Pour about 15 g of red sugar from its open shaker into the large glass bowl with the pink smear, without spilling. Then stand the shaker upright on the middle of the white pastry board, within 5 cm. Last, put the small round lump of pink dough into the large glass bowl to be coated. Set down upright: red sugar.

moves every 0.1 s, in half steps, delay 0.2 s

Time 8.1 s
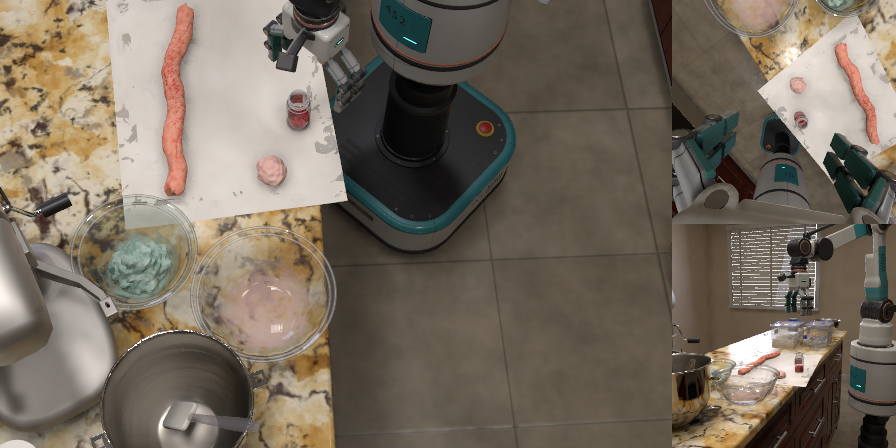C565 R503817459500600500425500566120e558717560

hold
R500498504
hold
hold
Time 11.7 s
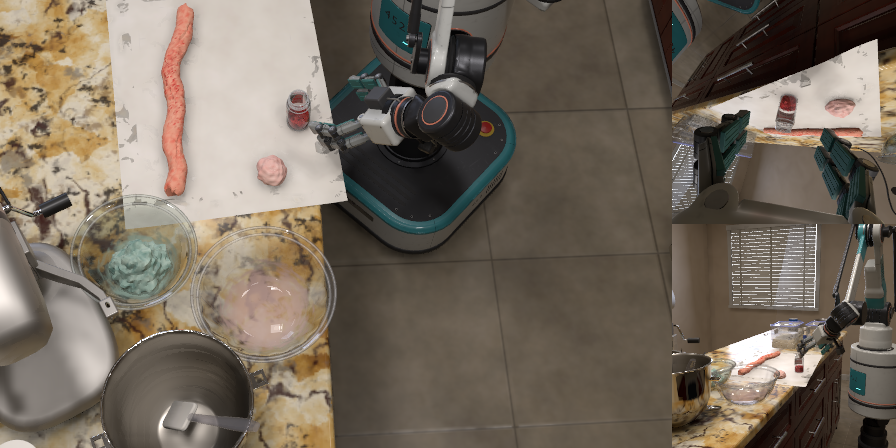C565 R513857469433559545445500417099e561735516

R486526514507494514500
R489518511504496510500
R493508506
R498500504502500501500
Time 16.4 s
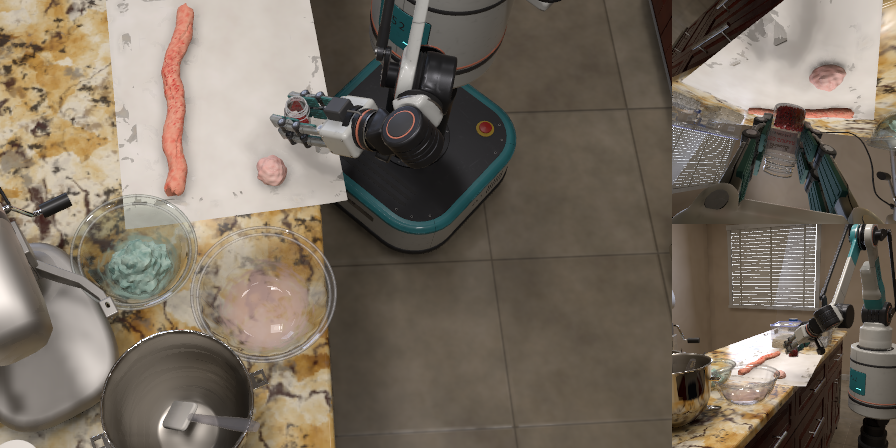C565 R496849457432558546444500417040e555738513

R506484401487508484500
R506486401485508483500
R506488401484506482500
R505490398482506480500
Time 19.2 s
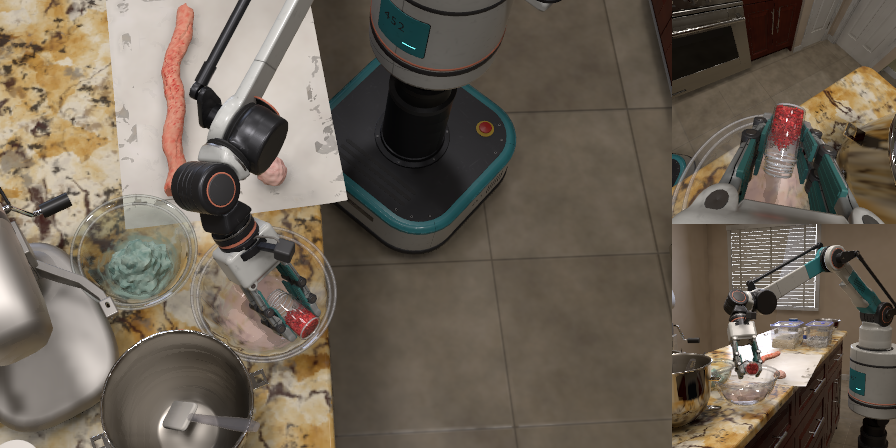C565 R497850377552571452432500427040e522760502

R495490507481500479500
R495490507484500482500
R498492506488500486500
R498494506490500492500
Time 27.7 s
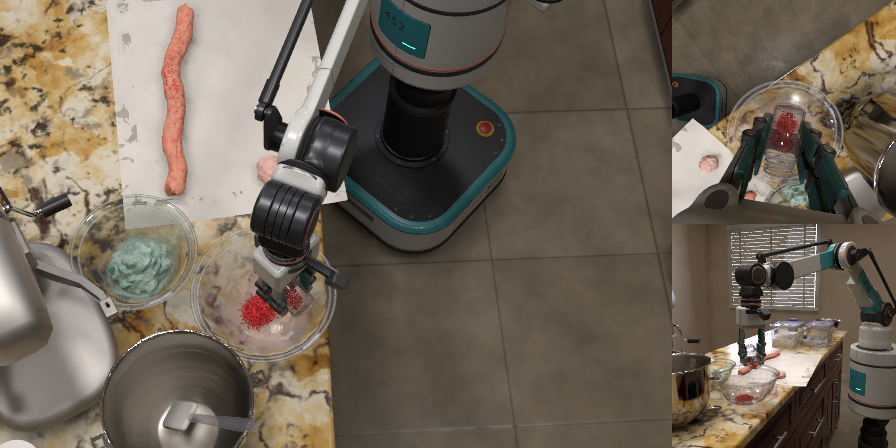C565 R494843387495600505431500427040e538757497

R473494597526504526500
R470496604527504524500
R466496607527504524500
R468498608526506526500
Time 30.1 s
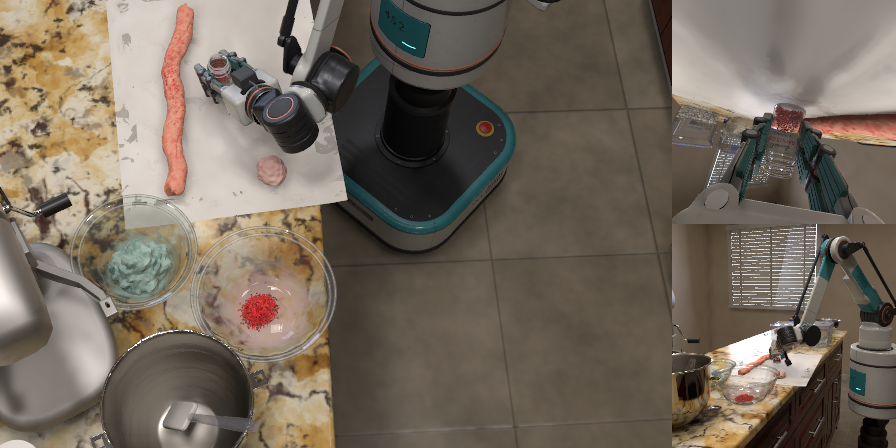C565 R461871496448550569420500440040e527751508

hold
hold
hold
hold
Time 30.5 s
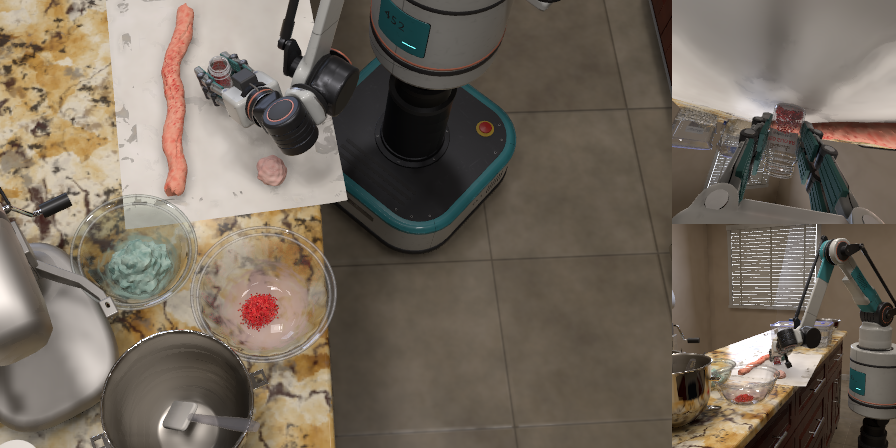C565 R461872496448550569420500440062e527752507

hold
hold
hold
R508484492495500496503
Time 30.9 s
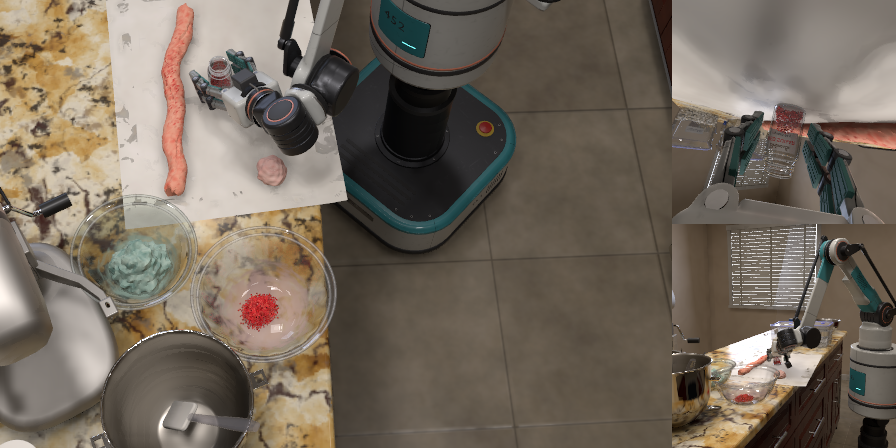C565 R461872496448550569420500440066e527752507

R517468479492500494507
R527452466487500490500
R534444455480500485508
R533452451475500481500
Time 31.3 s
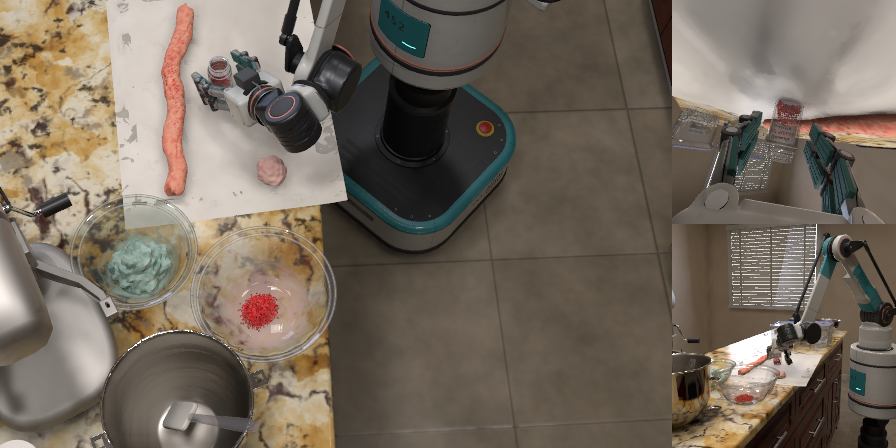C565 R465866491450556566420500440073e531746512

R531464452474500480500
R525478454472500480503
R522488457472500480506
R519492458472500480500
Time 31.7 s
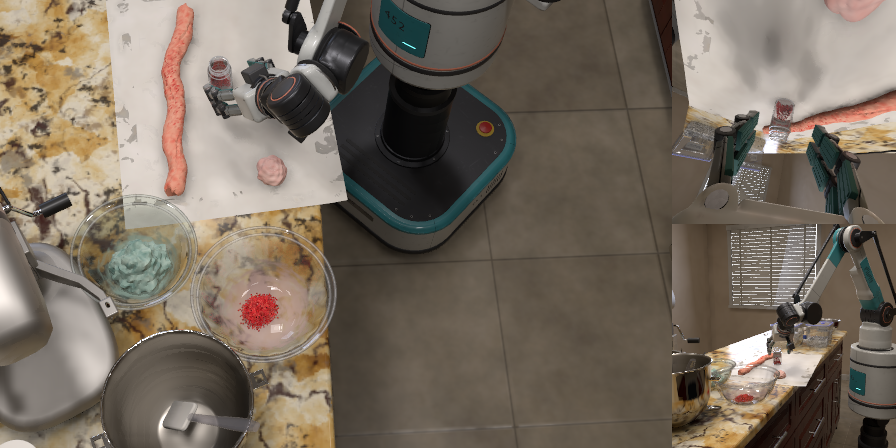C565 R472858480460574554420500440081e538736522

R522490457470500479500
R521490459470500479503
R521492459470500479505
R522496457470498479500
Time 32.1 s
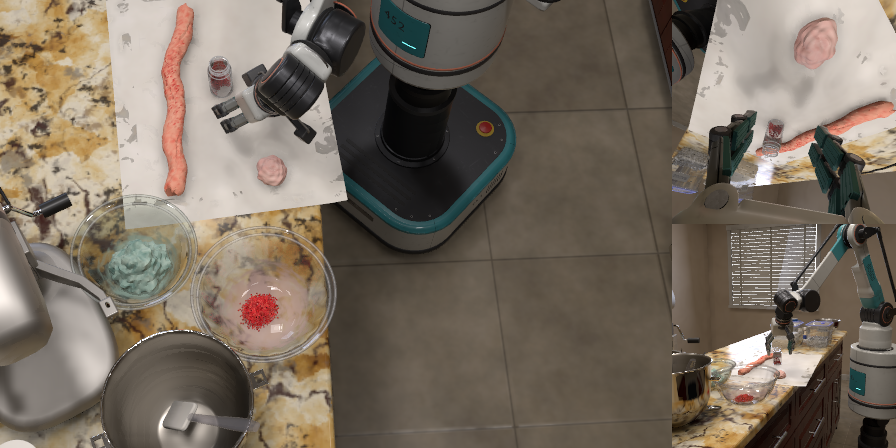C565 R477857470473589536420500440087e540732528

R522500457470498479500
R521508459472500480500
R519514460474500480500
R516518466476500484500
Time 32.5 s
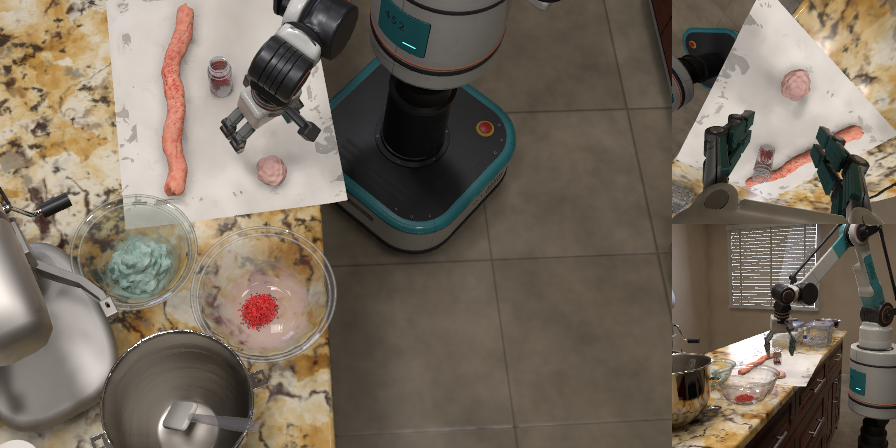C565 R482857460488598516420500440089e540730532

R513518473482500486500
R510516480485500489500
R508512486490500494500
R504504495493500495500
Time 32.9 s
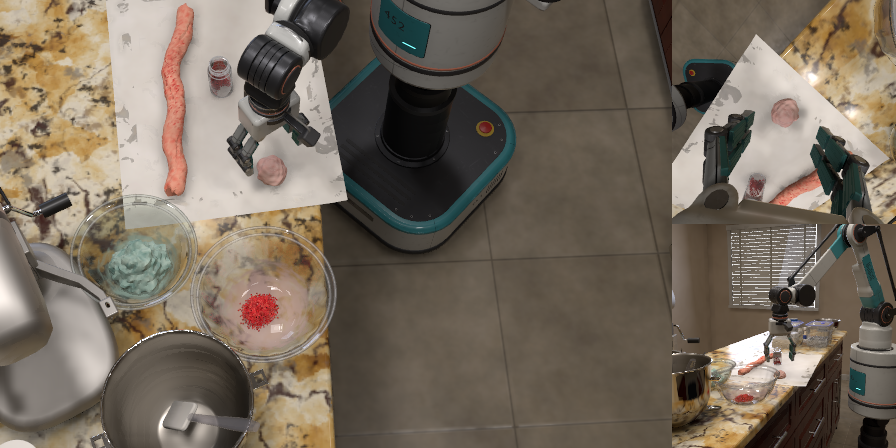C565 R486862453499600502420500440089e538731531

R500500500
hold
hold
R498514504500500500497
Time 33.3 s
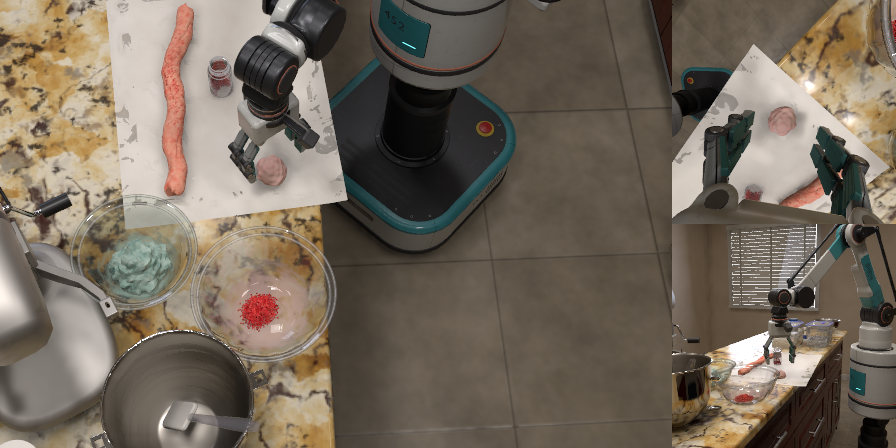C565 R486863452500600500420500440089e538732531

R498532506500500500493
R498544506
R500546506500500500494
R500538506
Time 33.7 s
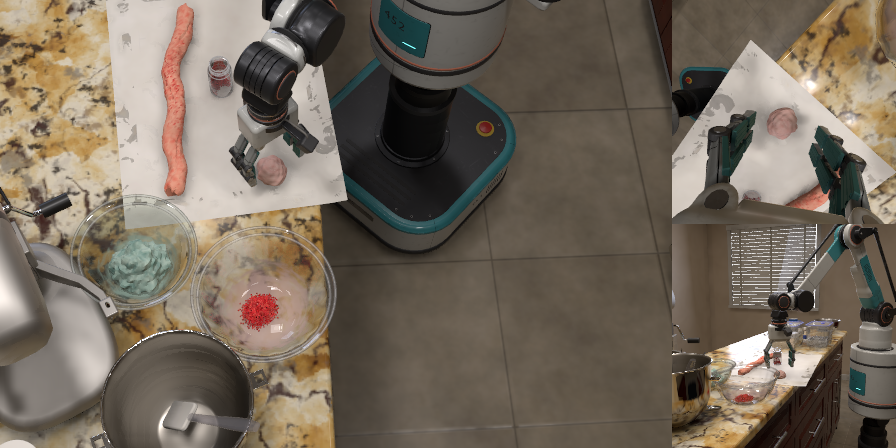C565 R486871452500600500420500440080e535734527

R498526504
R498512504
hold
hold
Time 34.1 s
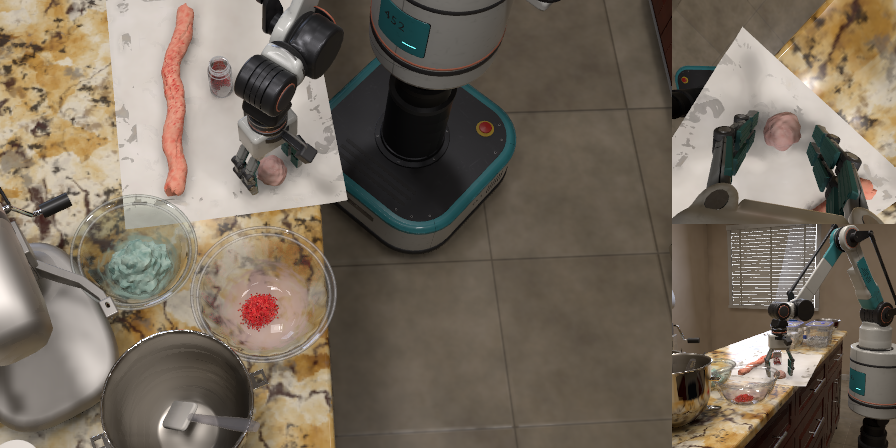C565 R485876453500600500420500440079e532737524

R501496503500500500462
hold
R499498502
R499498502
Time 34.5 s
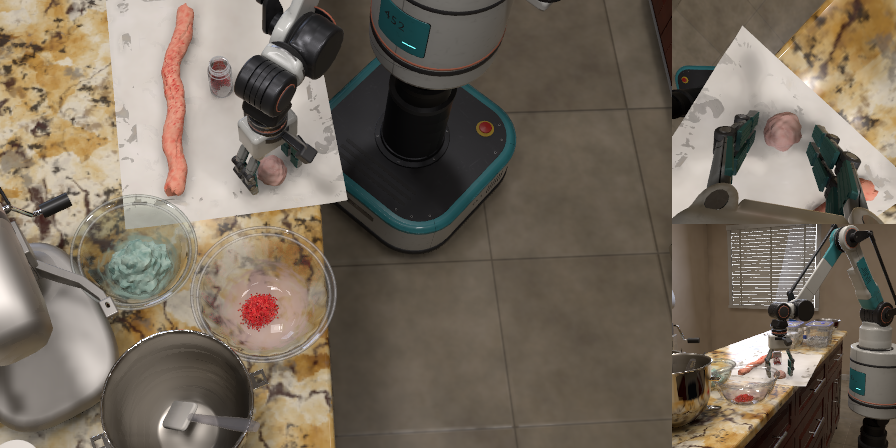C565 R486876453500600500420500440062e533737524

hold
hold
R501494503
R501478503
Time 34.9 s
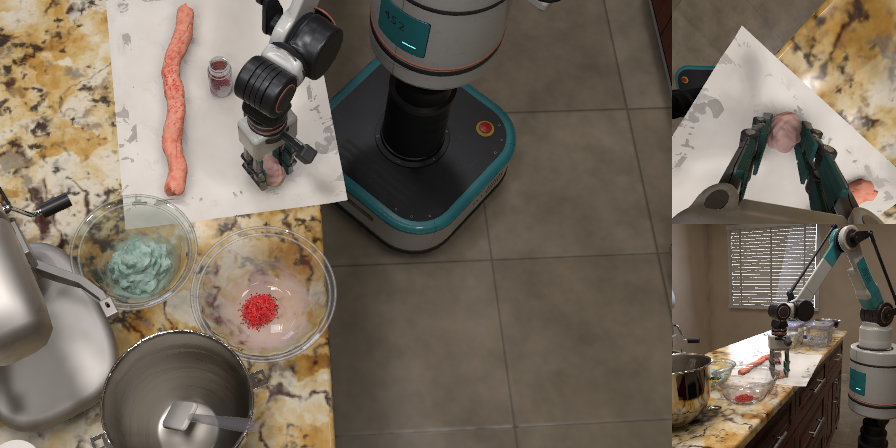C565 R486876453500600500420500440041e532737524

R499460502
R500448504
R500446504
R499466502
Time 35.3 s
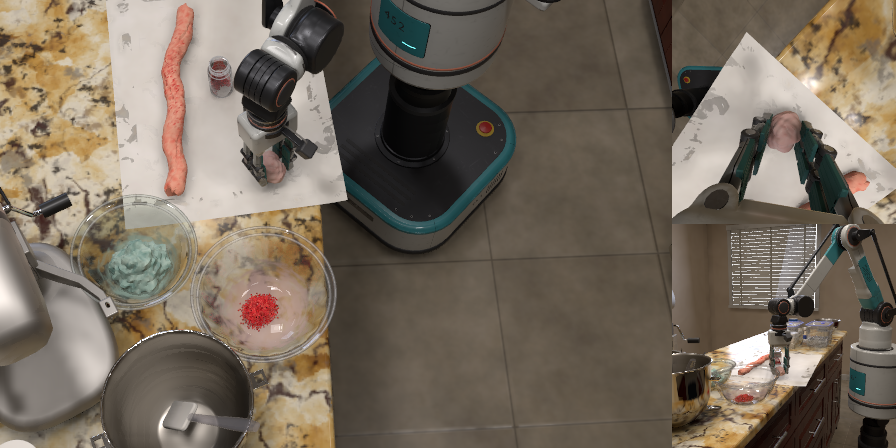C565 R486869453500600500420501440041e535734528

R499488502
hold
hold
R500470494
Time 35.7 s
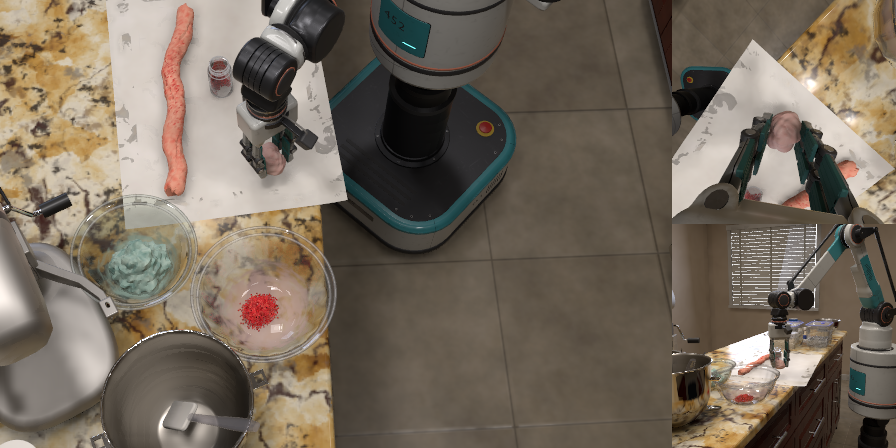C565 R485865453500600500420501440041e537732530

R500442480
R501430461
R500432442
R501448420
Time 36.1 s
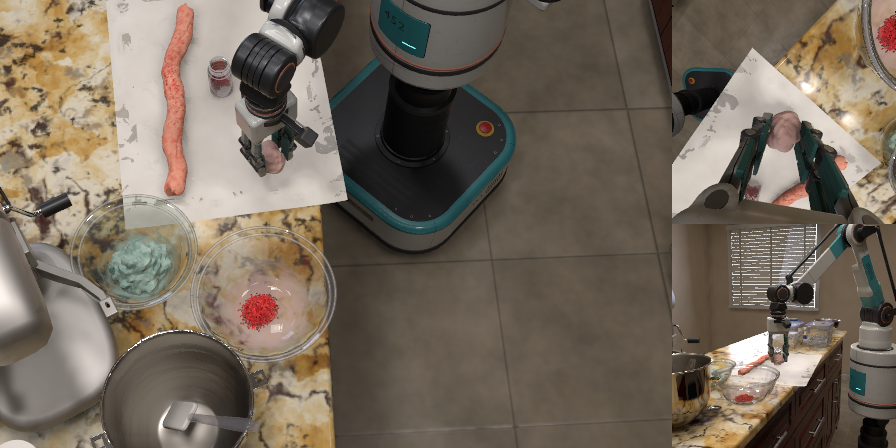C565 R486853446500600500420501440041e539730532

R500466407
R499482402
R501492403
R501496403
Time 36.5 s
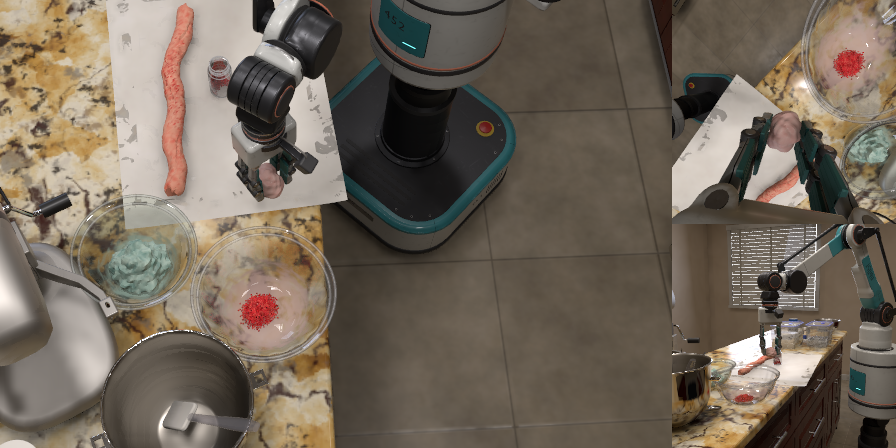C565 R485847425500600501420501440041e538735523

R500498400
R500502400
R501512403
R501532414
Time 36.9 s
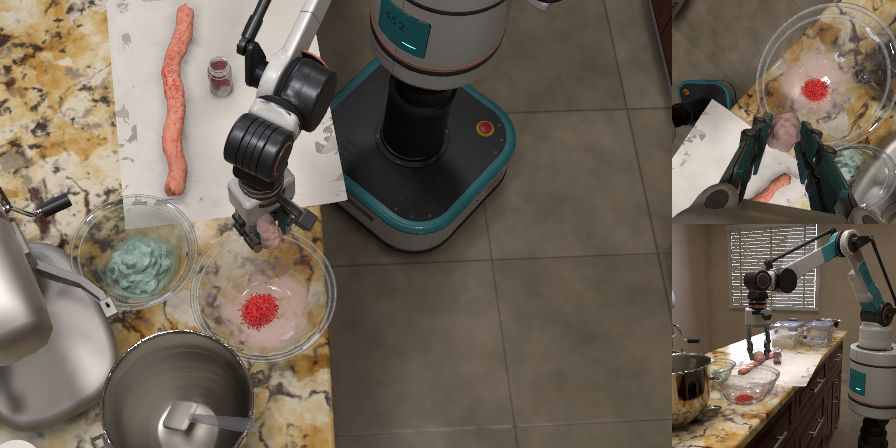C565 R486847405501600501420501440041e535747508

R499554428
R498572454
R499580476
R501572492
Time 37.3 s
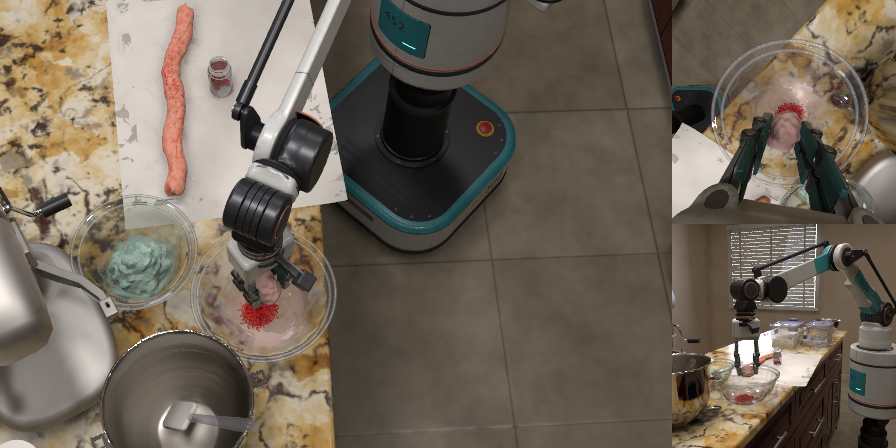C565 R486859389500600501420501440041e532762495

R501558498
R500542500
R499530502
R501514503
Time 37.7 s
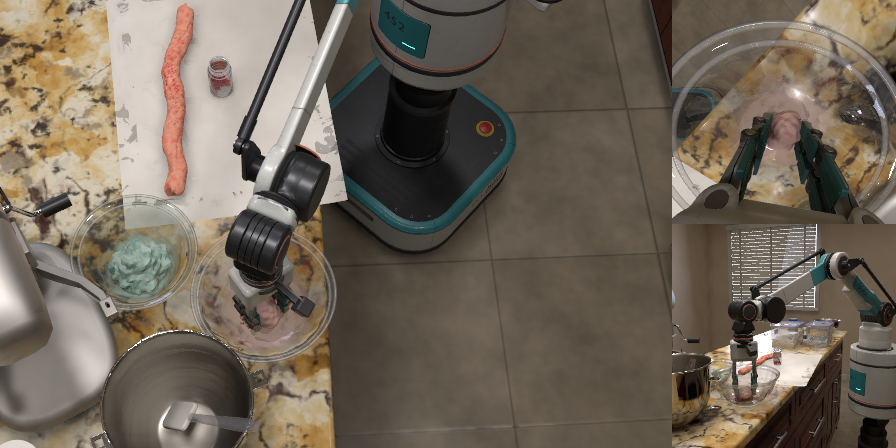C565 R486874387500600500420500440041e530769491

R501502503500500500522
hold
hold
hold
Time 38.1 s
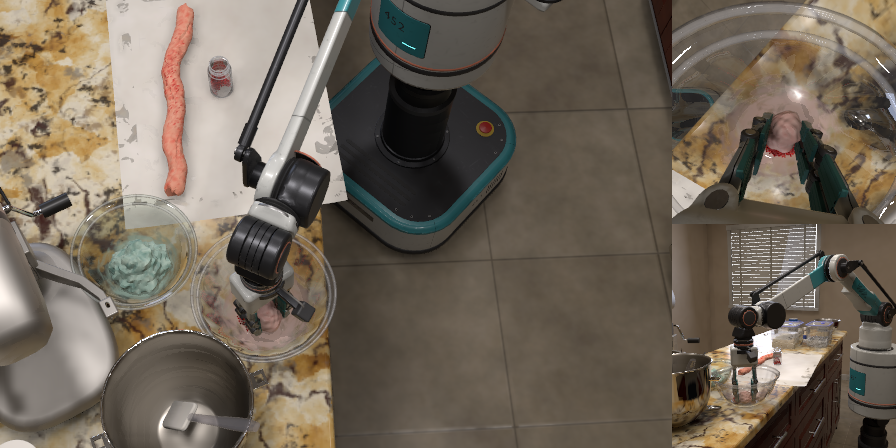C565 R486875387500600500420500440041e530770491

hold
hold
hold
hold
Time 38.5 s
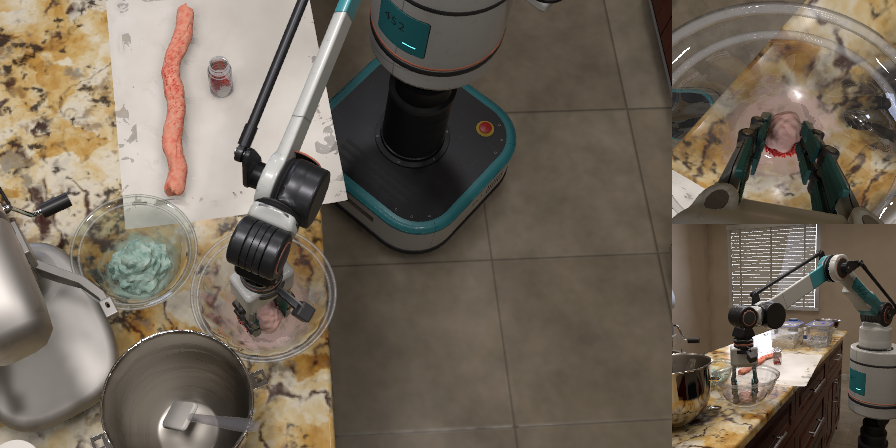C565 R486875387500600500420501440063e530770491

hold
hold
hold
R499478502500500500503
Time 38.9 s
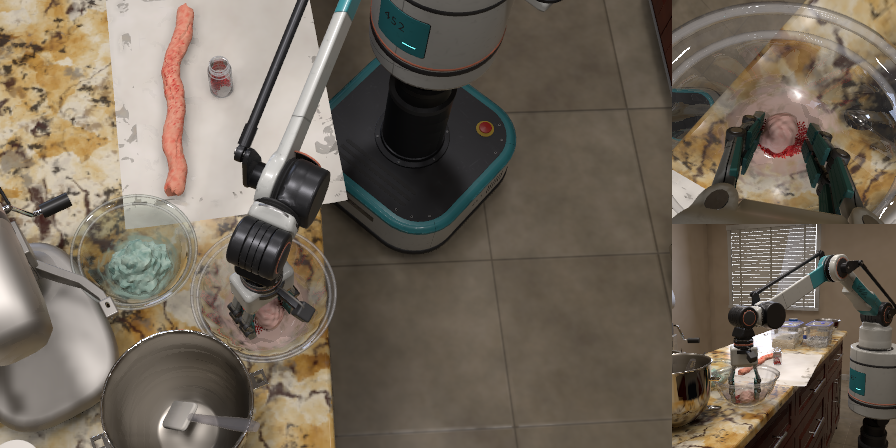C565 R486875387500600500420501440063e530770491

R499456502500500500505
R500436504
R500420504500500500510
R501408507
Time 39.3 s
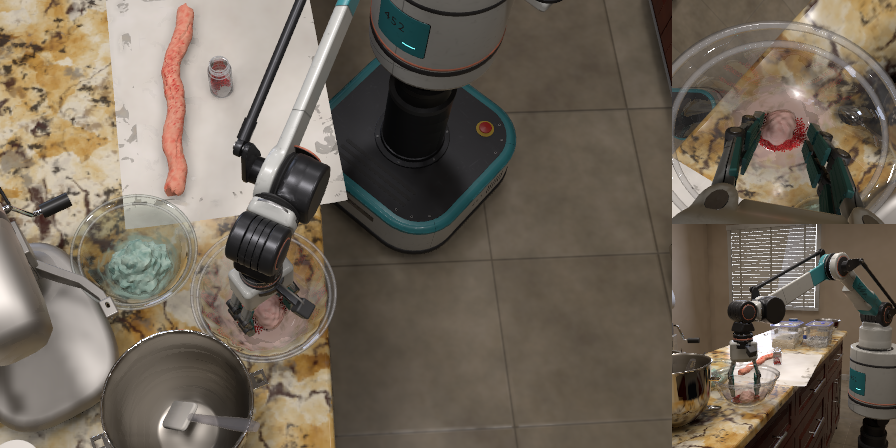C565 R486867387500600501420501440068e531766493

R504406512497500501507
R510414524
R514424534500500500505
R516440539
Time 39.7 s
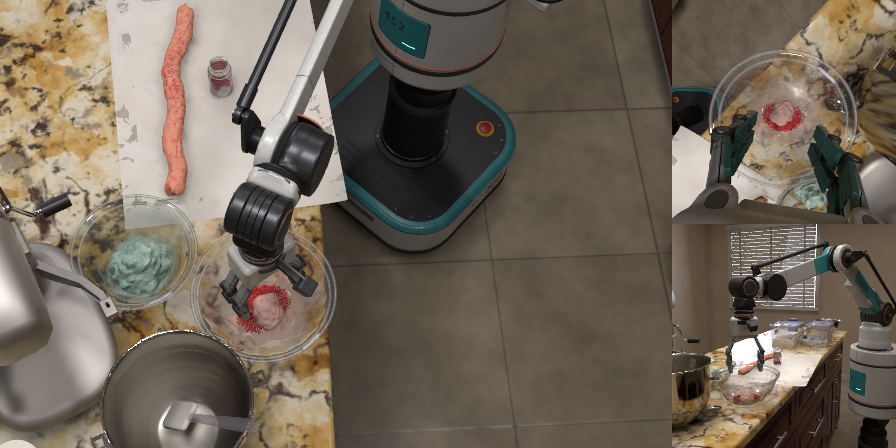C565 R487846391500600500420500440084e534757499

R514454538500500500503
R512468533
R509476525
hold
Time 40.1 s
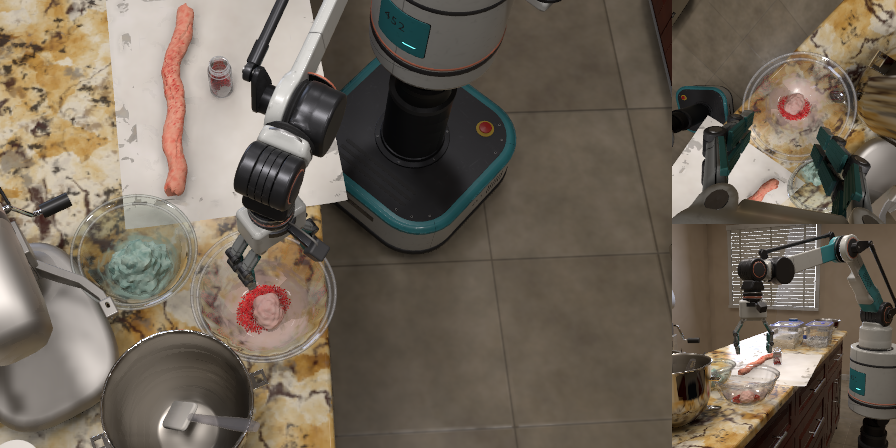C565 R490838397500600500420500440090e537748506

R500494504
hold
R500496504
hold
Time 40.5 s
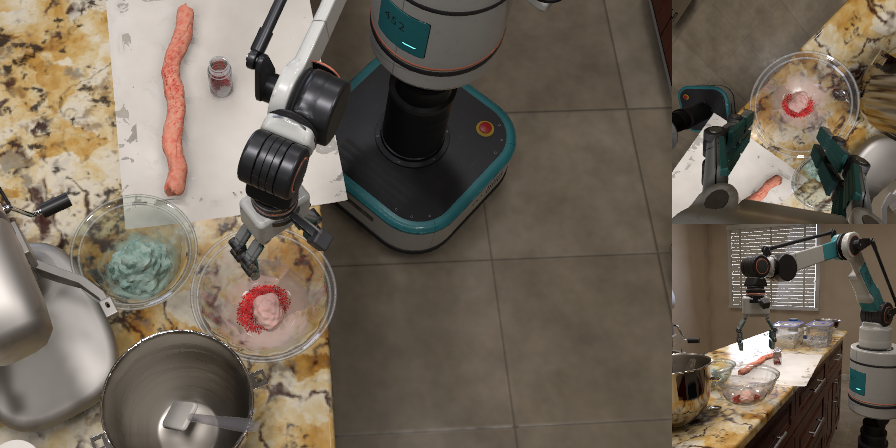C565 R491836398500600500420500440090e537747508

hold
hold
hold
hold
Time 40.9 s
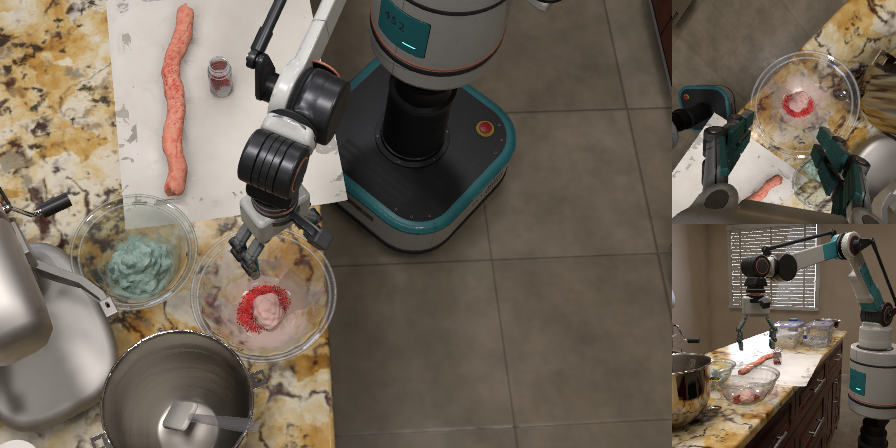C565 R491836399500600500420500440090e537746508

hold
hold
hold
hold
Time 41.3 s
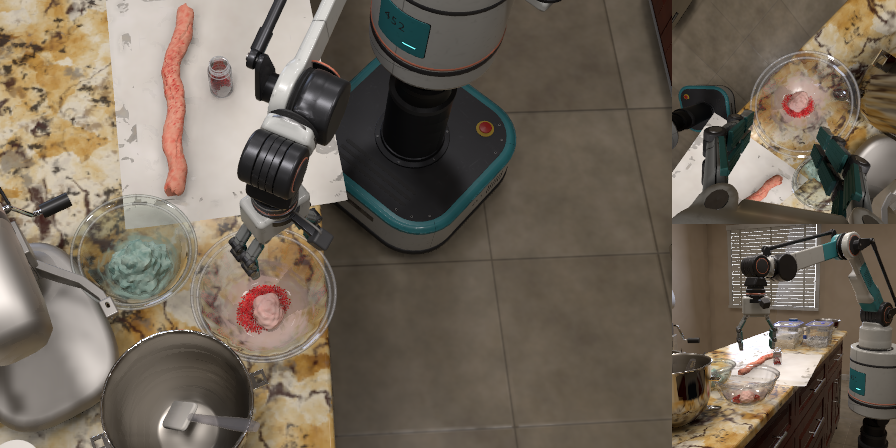C565 R491836399500600500420500440090e537746508

hold
hold
hold
hold
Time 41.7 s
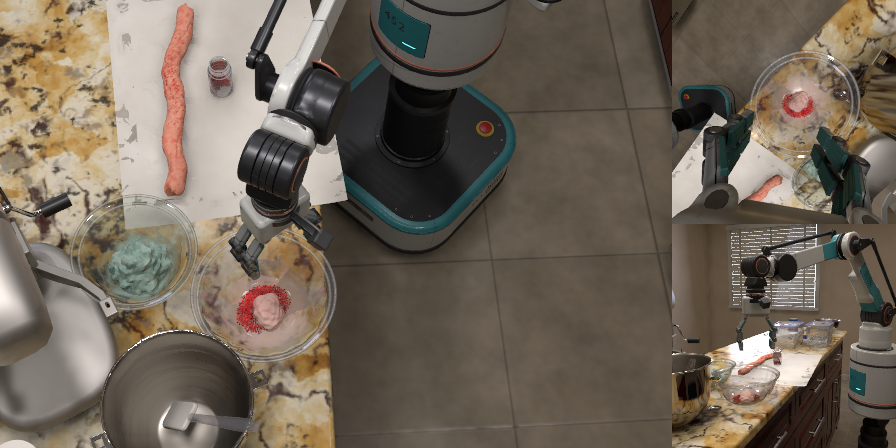C565 R491836399500600500420500440090e537746508

done
